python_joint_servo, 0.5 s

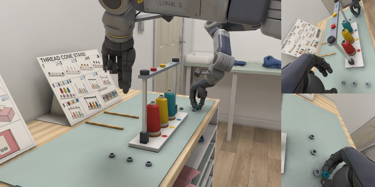R joints 30 77 -133 119 31 -92 145, 355 -165 27, 0 0 -100, 80 -59 0, 12, tips 15 32 124, 24 59 125, 7 60 125, -10 40 65, -21 39 59. L joints 88 86 -83 87 118 -79 -62, 418 395 228, 0 1 -100, -51 86 0, 35, tips 15 -22 124, 24 -72 126, 6 -72 125, -10 -41 66, -21 -39 59. Torso joints 620. Base. Camera 117 961 372, 40 -88 -25, -91 -42 0
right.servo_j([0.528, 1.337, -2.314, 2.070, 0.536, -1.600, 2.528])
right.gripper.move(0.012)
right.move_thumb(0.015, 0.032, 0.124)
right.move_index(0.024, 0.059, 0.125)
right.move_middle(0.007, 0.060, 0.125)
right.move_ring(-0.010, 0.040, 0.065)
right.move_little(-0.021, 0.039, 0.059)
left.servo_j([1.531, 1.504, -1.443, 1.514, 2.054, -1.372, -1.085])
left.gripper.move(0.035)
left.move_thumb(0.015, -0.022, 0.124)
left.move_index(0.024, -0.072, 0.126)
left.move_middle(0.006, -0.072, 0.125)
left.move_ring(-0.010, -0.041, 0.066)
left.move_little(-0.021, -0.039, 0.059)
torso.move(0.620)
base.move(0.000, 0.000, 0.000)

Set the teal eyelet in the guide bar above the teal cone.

right.servo_j([0.540, 1.369, -2.266, 2.115, 0.575, -1.632, 2.505])
right.gripper.move(0.000)
right.move_thumb(0.016, 0.040, 0.122)
right.move_index(0.023, 0.056, 0.125)
right.move_middle(0.006, 0.054, 0.123)
right.move_ring(-0.010, 0.040, 0.059)
right.move_little(-0.021, 0.039, 0.054)
left.move_little(-0.022, -0.039, 0.059)
